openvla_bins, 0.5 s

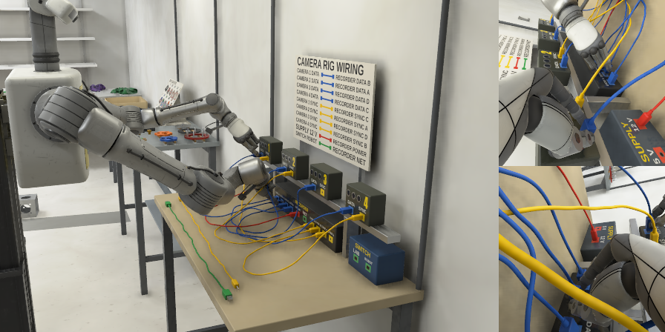R 89 124 1842, 61 64 46, -33 -32 89, 5, tips 16 36 134, 17 64 135, 7 49 67, -11 47 59. L 23 -51 1989, 60 69 40, -35 -22 91, 3, tips 16 -38 134, 17 -65 136, 7 -49 68, -11 -47 60. Base. Camera 652, 0 -96 -27

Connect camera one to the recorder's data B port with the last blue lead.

130 128 129 128 128 127 0 131 141 120 131 115 119 127 127 129 128 128 129 128 128 128 128 128 128 0 128 128 128 128 128 128 128 128 128 128 128 128 128 128 128
